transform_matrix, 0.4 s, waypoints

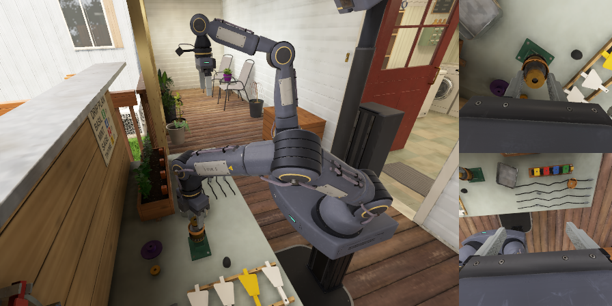R 391 -335 484, 0 0 -100, 0 -100 0, 110. L 533 14 138, 0 0 -100, -47 88 0, 42. Base. Camera 568 536 690, -26 -83 -50, -95 31 -3
right matrix: 1.000 -0.001 -0.001 0.391 -0.001 -1.000 0.002 -0.335 -0.001 -0.002 -1.000 0.484; gripper: 0.110
left matrix: -0.883 -0.469 -0.001 0.533 -0.469 0.883 0.005 0.014 -0.002 0.005 -1.000 0.138; gripper: 0.042
base: 0.000 0.000 0.000

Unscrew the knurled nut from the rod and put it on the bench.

right matrix: 1.000 -0.001 0.000 0.391 -0.001 -1.000 0.001 -0.335 0.000 -0.001 -1.000 0.484
left matrix: -1.000 0.025 -0.004 0.534 0.025 1.000 0.001 0.014 0.004 0.001 -1.000 0.138; gripper: 0.027
